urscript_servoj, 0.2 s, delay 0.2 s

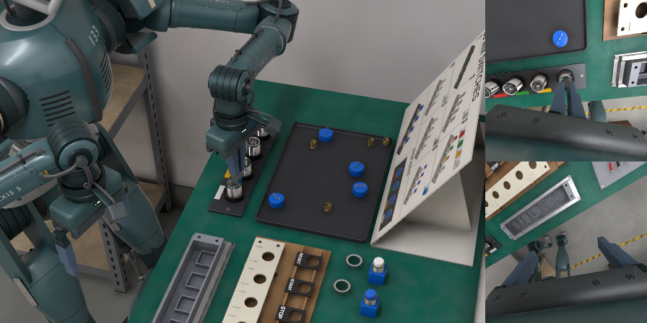R joints 107 59 -84 116 108 -104 60, 379 -243 240, 0 0 -100, 0 -100 0, 110. L joints 72 42 -73 122 80 -101 74, 370 138 91, 1 0 -100, -6 -100 -1, 7. Torso joints 388. Base. Camera 1076 -783 1195, -44 58 -68, 82 57 -4
servoj([1.8746, 1.0288, -1.4691, 2.0286, 1.8801, -1.8203, 1.0475]) # right
rq_move(0) # right
servoj([1.2570, 0.7252, -1.2704, 2.1269, 1.4041, -1.7693, 1.2875]) # left
rq_move(239) # left
set_torso([0.388])
set_base([0.000, 0.000, 0.0000])

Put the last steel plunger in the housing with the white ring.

servoj([1.2436, 0.7314, -1.2750, 2.1550, 1.4006, -1.7664, 1.3100]) # left
rq_move(238) # left
